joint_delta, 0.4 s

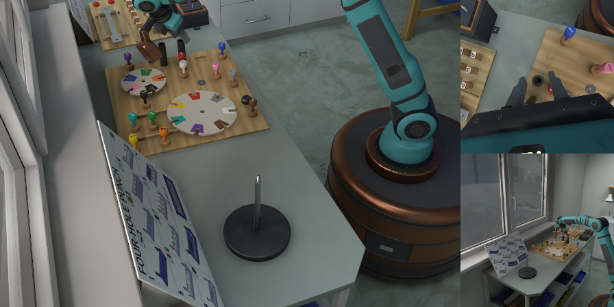R joints 26 27 78 -24 92 -53, 730 -430 104, -43 -25 -87, -50 87 0, 44. Camera 1050 970 956, -23 -68 -70, -94 35 -2

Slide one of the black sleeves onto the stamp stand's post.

R500505519500479509460
